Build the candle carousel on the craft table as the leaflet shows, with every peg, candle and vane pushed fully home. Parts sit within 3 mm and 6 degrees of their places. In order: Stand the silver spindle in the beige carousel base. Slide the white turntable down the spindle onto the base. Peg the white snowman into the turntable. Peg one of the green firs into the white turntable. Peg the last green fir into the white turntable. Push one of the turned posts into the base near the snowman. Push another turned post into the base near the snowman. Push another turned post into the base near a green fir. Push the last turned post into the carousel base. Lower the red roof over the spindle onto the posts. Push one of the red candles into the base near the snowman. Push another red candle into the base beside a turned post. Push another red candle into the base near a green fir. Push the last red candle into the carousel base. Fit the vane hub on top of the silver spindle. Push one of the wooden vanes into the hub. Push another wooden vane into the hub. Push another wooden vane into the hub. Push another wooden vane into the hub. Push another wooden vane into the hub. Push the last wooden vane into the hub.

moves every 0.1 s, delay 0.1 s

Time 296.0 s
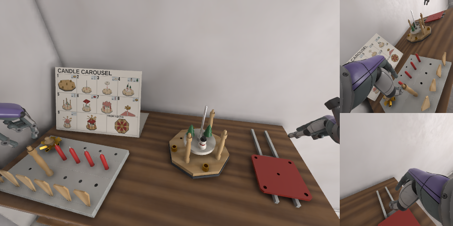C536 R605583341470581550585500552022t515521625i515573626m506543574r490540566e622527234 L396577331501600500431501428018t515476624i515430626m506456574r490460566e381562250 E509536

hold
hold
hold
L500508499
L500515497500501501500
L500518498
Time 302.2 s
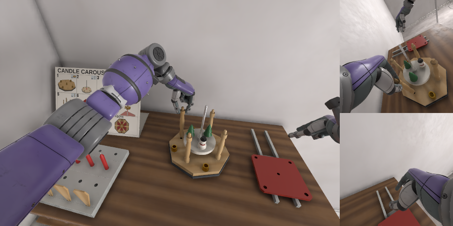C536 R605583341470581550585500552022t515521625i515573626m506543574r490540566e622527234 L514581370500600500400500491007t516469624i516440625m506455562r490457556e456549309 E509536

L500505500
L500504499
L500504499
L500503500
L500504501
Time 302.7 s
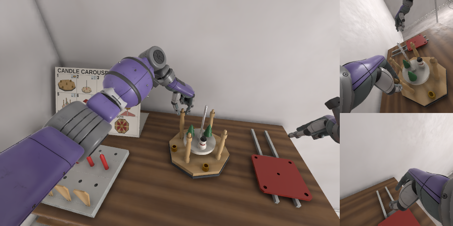C536 R605583341470581550585500552022t515521625i515573626m506543574r490540566e622527234 L514583370500600500400500491007t516469624i516440625m506455562r490457556e456550308 E509536

L501505500500500501500
L501505500
L501505500
L501505500
L500504500
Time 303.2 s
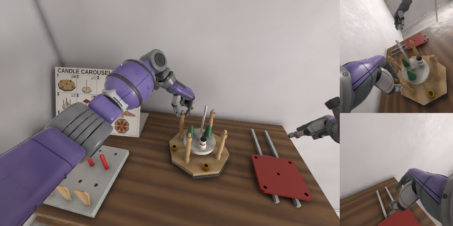C536 R605583341470581550585500552022t515521625i515573626m506543574r490540566e622527234 L514586370499600500400499490006t516469624i516440625m506455562r490457556e456551308 E509536

L500502500
hold
L500500500
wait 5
Lt500494498i500506498
L500500500500499500500t500499500i500501500
Lt500501500i500499500
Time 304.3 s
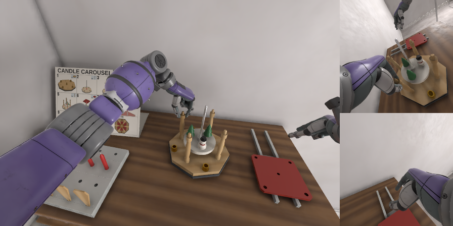C536 R605583341470581550585500552022t515521625i515573626m506543574r490540566e622527234 L515586370499600500400499490007t516469624i515439625m506455562r490457556e456551308 E509536

Lt500501500i500499500
Lt500502500i500498500
Lt500503500i500498500
Lt500507500i500492500m500500502r500501503
Lt500505500i500493500m500501507r500502506
Lm500501505r500502508
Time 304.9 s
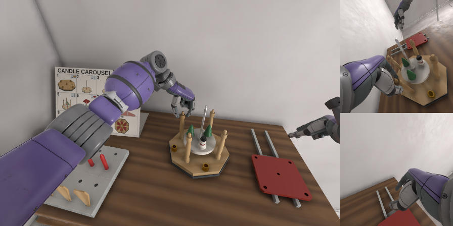C536 R605583341470581550585500552022t515521625i515573626m506543574r490540566e622527234 L514587370499600500401499490016t515475625i516433626m506455564r490458557e456551308 E509536

Lm500500506
R497500500500500502500t500496500i500504500 Lt500503500i500497500m500500505r500500504
R492501501500501508500t500493500i500507500 Lt500508500i500492500m500500505
R484502502500502516500 Lt500509500i500492500m500501503
R474502504499504525500 Lr500500501
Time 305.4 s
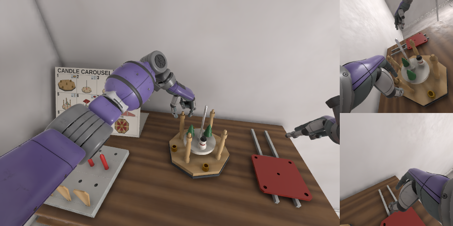C536 R601583341461577551585510551031t515515625i515579626m506543574r490540566e622527234 L514586370499600500401499490028t515483625i516423626m506456573r490460565e456551308 E509536

R467499506499505533500 L500496500m500500501
R466495507500506537500 L500488500
R467490508500507538500e499501504 L500478500
R471485508500508538500e499500504 L501471499500498500500
R475482509500509538500e499502503 L504464497499495499500
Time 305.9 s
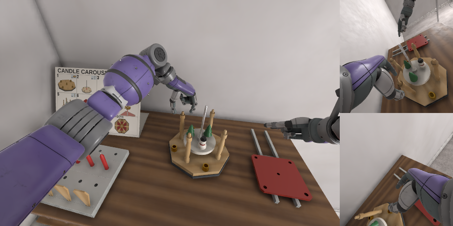C536 R584579345430543557570558543032t515514625i515579626m506543574r490540566e621528237 L515580370499600500401499489032t515486625i516421626m506456574r490460566e456549309 E509536

R480479510500510538500 L511455493498490498500
R486477511500511537500 L522451487497486497500
R491475512499512538500 L534456479496483496500
R496474512499512538500 L544469473495481496500
R502475512499513538500 L549485469495479495500
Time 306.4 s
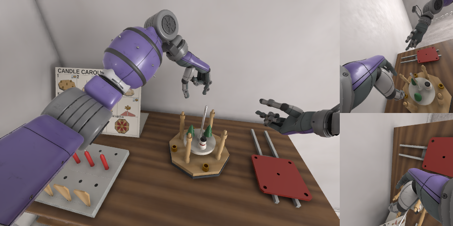C536 R575565352431491572523591533032t515514625i515579626m506543574r490540566e621531238 L526557363504600496406503467032t515486625i516421626m506456574r490460566e457543310 E509536

R508476512499513537500 L552501468495477495500
R513478512499514536500 L550515468495476495500
R519480512498515537500 L549526469494476494500
R523483511497515537500 L545535472494476494500e519528488
R527487510497515536500 L540541474495476495500e515522490
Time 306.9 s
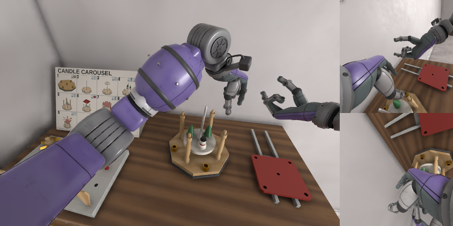C536 R584551359472457586467588533032t515514625i515579626m506543574r490540566e621538238 L553563346517598490429505430032t515486625i516421626m506456574r490460566e467552306 E509536

R530491508497515536500 L536546476495476495500e510515492
R532496506497515536500 L532549479495478495500e507507495
R534501505496516535500 L527554482496480495500e508504496
R536506503495516535500 L521556486496482495500e509502497
R538510501495517535500 L516555489496484496500e510501496
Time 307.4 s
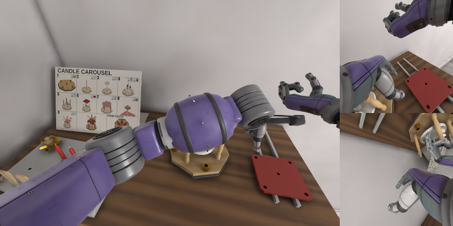C536 R603549362527462589429554545032t515514625i515579626m506543574r490540566e620546236 L570589334528596491463503407032t515486625i516421626m506456574r490460566e474559302 E509536

R537516498495517535500 L510547493497488497500e509501497
R535520495494517535500 L505536497499492498500e506500498
R534524493493517535500 L501525499499496499500e504501498
R531526491493516534500 L500514500e502502498
R528531488493516534500 L500509500500499500500e501503499
